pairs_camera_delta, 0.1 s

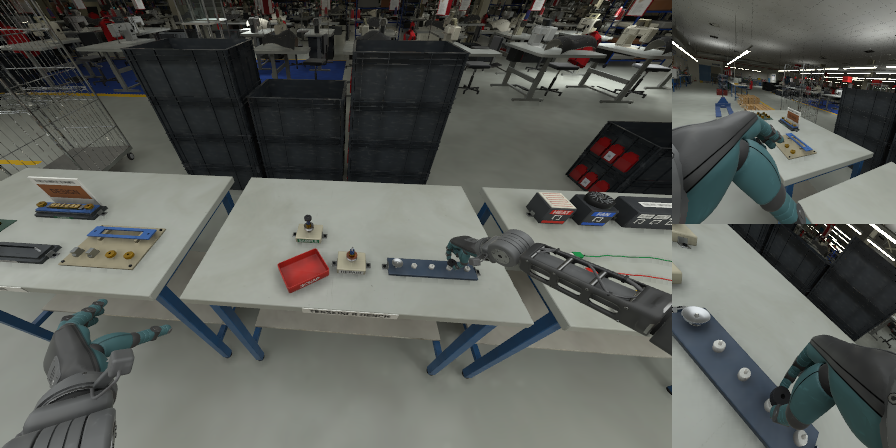R 392 127 770, 0 71 71, -21 -69 69, 12, tips 15 28 124, 15 65 125, 7 44 66, -10 42 59. L -357 165 399, -5 -4 100, 93 37 6, 96, tips 15 12 123, 21 -106 124, 4 -106 125, -13 -107 122. Base. Head -19 45. Camera 689, 0 -71 -71

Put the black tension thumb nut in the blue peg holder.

R: position x=+0 y=+4 z=+4 grip=-12 thumb thumb_x=+1 thumb_y=+5 thumb_z=-1 index index_x=+1 index_y=-6 index_z=-1 middle middle_x=+0 middle_y=+0 middle_z=+0 ring ring_x=+0 ring_y=+0 ring_z=+0 | L: position x=+0 y=+0 z=+0 | base forward=+0 left=+0 turn_left=+0.0 | head pan=+0.1 tilt=+0.1
